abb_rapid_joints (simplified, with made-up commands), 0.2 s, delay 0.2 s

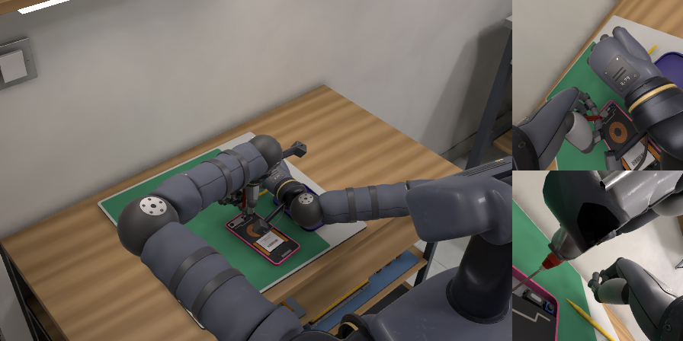R joints 69 12 -91 79 -20 -59 83, 718 36 835, 77 -5 -64, 62 31 73, 0, tips 35 65 102, 21 42 64, 5 40 64, -10 38 59, -22 38 55. L joints 101 27 -106 92 73 -78 77, 587 114 843, -22 6 -97, -96 -20 21, 0, tips 17 -36 107, 19 -57 108, 6 -45 63, -10 -43 56, -22 -42 51. Torso joints 561. Base. Camera -283 470 1796, 69 -31 -66, -39 -92 2
T_ROB_R: MoveAbsJ [69.3,12.5,-91.4,78.9,-19.7,-59.5,83.2], v10, fine, tool0;
T_ROB_R: g_MoveTo 0.0;
T_ROB_R: Set_thumb [34.7,65.1,101.9];
T_ROB_R: Set_index [20.7,41.7,63.9];
T_ROB_R: Set_middle [5.4,40.0,64.2];
T_ROB_R: Set_ring [-9.9,38.0,59.0];
T_ROB_R: Set_little [-22.1,37.8,54.8];
T_ROB_L: MoveAbsJ [100.6,27.0,-105.7,91.7,73.1,-77.9,76.9], v10, fine, tool0;
T_ROB_L: g_MoveTo 0.0;
T_ROB_L: Set_thumb [17.4,-36.2,106.6];
T_ROB_L: Set_index [18.8,-56.9,107.7];
T_ROB_L: Set_middle [5.9,-45.4,63.1];
T_ROB_L: Set_ring [-9.8,-43.2,56.0];
T_ROB_L: Set_little [-21.9,-41.6,50.7];
Set_torso [560.8];
Set_base [0.0,0.0,0.0];

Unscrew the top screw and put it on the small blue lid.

T_ROB_R: MoveAbsJ [69.4,12.5,-91.3,78.9,-19.4,-59.5,83.0], v10, fine, tool0;
T_ROB_R: Set_thumb [34.3,65.5,101.7];
T_ROB_R: Set_index [20.6,41.7,64.5];
T_ROB_R: Set_middle [5.4,39.7,64.3];
T_ROB_R: Set_ring [-9.9,38.0,58.9];
T_ROB_R: Set_little [-21.8,37.4,55.0];
T_ROB_L: MoveAbsJ [101.1,24.1,-106.7,88.9,75.4,-83.3,89.6], v60, fine, tool0;
T_ROB_L: Set_thumb [18.9,-44.2,101.6];
T_ROB_L: Set_index [19.7,-51.1,105.0];
T_ROB_L: Set_middle [6.0,-45.3,63.1];
T_ROB_L: Set_ring [-10.0,-42.5,55.7];
T_ROB_L: Set_little [-21.6,-41.7,50.6];
Set_torso [558.7];
